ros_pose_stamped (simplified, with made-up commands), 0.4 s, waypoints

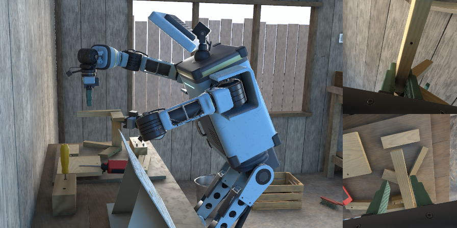R 591 -139 1053, -1 -1 -100, 3 -100 1, 40. L 474 -157 974, 82 -57 4, 57 82 -3, 15. Base. Camera 632 1764 1405, -21 -95 -21, -98 21 2
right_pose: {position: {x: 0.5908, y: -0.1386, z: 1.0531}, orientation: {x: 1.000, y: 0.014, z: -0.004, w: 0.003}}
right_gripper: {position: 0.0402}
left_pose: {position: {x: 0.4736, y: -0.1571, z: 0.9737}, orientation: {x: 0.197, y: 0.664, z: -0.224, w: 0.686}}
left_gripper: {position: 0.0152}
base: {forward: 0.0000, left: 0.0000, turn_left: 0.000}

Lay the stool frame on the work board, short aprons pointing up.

right_pose: {position: {x: 0.5919, y: -0.1403, z: 1.0524}, orientation: {x: 1.000, y: 0.015, z: -0.002, w: 0.003}}
left_pose: {position: {x: 0.4739, y: -0.1560, z: 0.9724}, orientation: {x: 0.194, y: 0.666, z: -0.226, w: 0.685}}
left_gripper: {position: 0.0071}
base: {forward: 0.0003, left: 0.0005, turn_left: 0.000}
